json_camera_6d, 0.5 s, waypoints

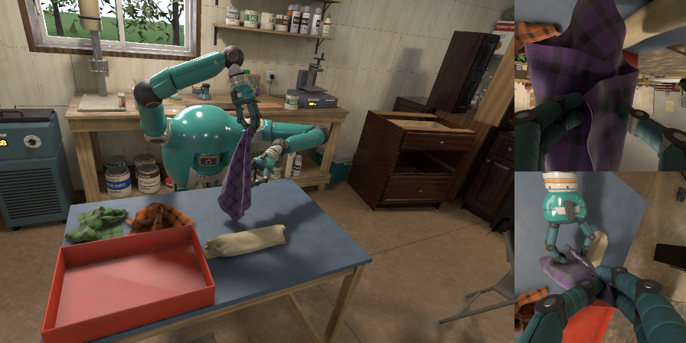R -21 -142 954, 24 95 22, 74 -4 -67, 0, tips 0 -3 145, 12 2 146, -12 3 147. L -38 35 1035, -56 58 -59, 82 34 -46, 37, tips 0 28 145, 12 -27 146, -12 -26 147. Base. Camera 689, 11 -88 -46
{"right": {"position": [-0.021, -0.142, 0.954], "rotation": [0.628, -0.325, 0.707, 0.739, -0.037, -0.673], "gripper": 0.000, "thumb": [0.000, -0.003, 0.145], "index": [0.012, 0.002, 0.146], "middle": [-0.012, 0.003, 0.147]}, "left": {"position": [-0.038, 0.035, 1.035], "rotation": [0.070, 0.741, 0.668, 0.823, 0.336, -0.458], "gripper": 0.037, "thumb": [0.000, 0.028, 0.145], "index": [0.012, -0.027, 0.146], "middle": [-0.012, -0.026, 0.147]}, "base": [0.000, 0.000, 0.000]}

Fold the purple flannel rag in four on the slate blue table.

{"right": {"position": [-0.021, -0.142, 0.954], "rotation": [0.629, -0.325, 0.706, 0.738, -0.036, -0.674], "gripper": 0.000, "thumb": [0.000, 0.019, 0.132], "index": [0.012, -0.014, 0.137], "middle": [-0.012, -0.014, 0.137]}, "left": {"position": [-0.036, 0.037, 1.040], "rotation": [0.070, 0.741, 0.668, 0.823, 0.336, -0.458], "gripper": 0.019, "thumb": [0.000, 0.015, 0.143], "index": [0.012, -0.017, 0.145], "middle": [-0.012, -0.016, 0.145]}, "base": [0.000, 0.000, 0.000]}
